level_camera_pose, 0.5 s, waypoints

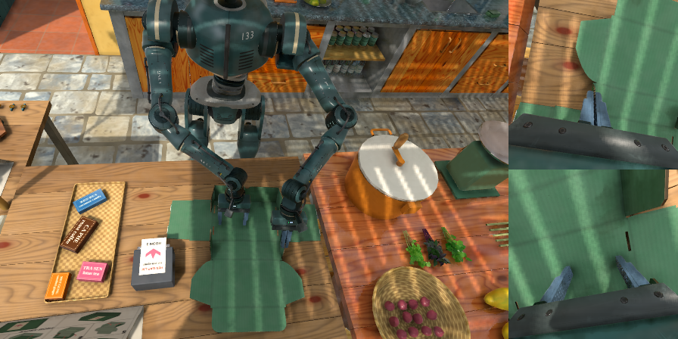R 40 1006 470, 1 96 -27, -100 0 -3, 80. L 217 943 368, 1 88 -47, -100 0 -3, 2. Base. Camera 1023, 10 81 57, 99 -12 0
R510752367501596473400500497080 L554736342501588453400500497002 B500500500

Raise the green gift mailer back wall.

R509755367500597474400500498080 L554737356501591459400500497000
